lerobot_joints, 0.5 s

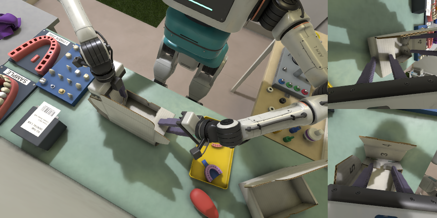R joints 101 32 -109 92 -77 71 -34, 490 -116 891, 1 12 -99, -100 -3 -1, 59. L joints 90 49 -104 96 124 -49 31, 482 95 892, 2 -66 -75, 2 -75 66, 42. Torso joints 341. Camera 705 143 1541, -39 -13 -91, -49 87 9
{"right_j1.pos": 100.8, "right_j2.pos": 31.5, "right_j3.pos": -108.6, "right_j4.pos": 92.5, "right_j5.pos": -77.3, "right_j6.pos": 70.7, "right_j7.pos": -34.3, "right_grip.pos": 46, "left_j1.pos": 89.5, "left_j2.pos": 49.3, "left_j3.pos": -103.9, "left_j4.pos": 96.0, "left_j5.pos": 124.1, "left_j6.pos": -48.8, "left_j7.pos": 30.6, "left_grip.pos": 33, "t1.pos": 341.4}

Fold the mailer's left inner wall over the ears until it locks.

{"right_j1.pos": 99.8, "right_j2.pos": 31.2, "right_j3.pos": -109.3, "right_j4.pos": 92.2, "right_j5.pos": -78.2, "right_j6.pos": 69.7, "right_j7.pos": -34.3, "right_grip.pos": 46, "left_j1.pos": 100.6, "left_j2.pos": 34.8, "left_j3.pos": -111.9, "left_j4.pos": 94.8, "left_j5.pos": 110.7, "left_j6.pos": -57.0, "left_j7.pos": 52.9, "left_grip.pos": 33, "t1.pos": 340.5}
